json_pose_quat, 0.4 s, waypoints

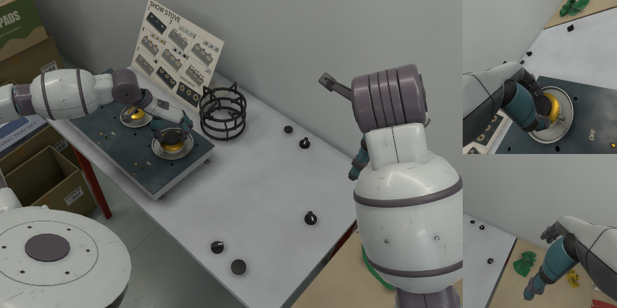R 717 -172 582, 0 0 -100, 100 0 0, 119, tips 21 -14 152, 30 130 154, 6 130 155. L 627 467 120, 2 0 -100, -84 54 -1, 52, tips 22 -17 153, 30 -90 155, 6 -89 154. Base. Camera 188 -366 1183, 40 48 -78, 77 -63 1
{"right": {"position": [0.717, -0.172, 0.582], "rotation": [0.001, -0.707, -0.707, -0.002], "gripper": 0.119, "thumb": [0.021, -0.014, 0.152], "index": [0.030, 0.130, 0.154], "middle": [0.006, 0.130, 0.155]}, "left": {"position": [0.627, 0.467, 0.120], "rotation": [0.007, -0.480, 0.877, -0.003], "gripper": 0.052, "thumb": [0.022, -0.017, 0.153], "index": [0.030, -0.090, 0.155], "middle": [0.006, -0.089, 0.154]}, "base": [0.000, 0.000, 0.000]}

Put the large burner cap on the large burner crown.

{"right": {"position": [0.717, -0.171, 0.583], "rotation": [0.000, -0.707, -0.707, 0.000]}, "left": {"position": [0.626, 0.466, 0.134], "rotation": [0.011, -0.484, 0.875, -0.004], "gripper": 0.056, "thumb": [0.022, -0.016, 0.153], "index": [0.030, -0.093, 0.155], "middle": [0.006, -0.092, 0.154]}}
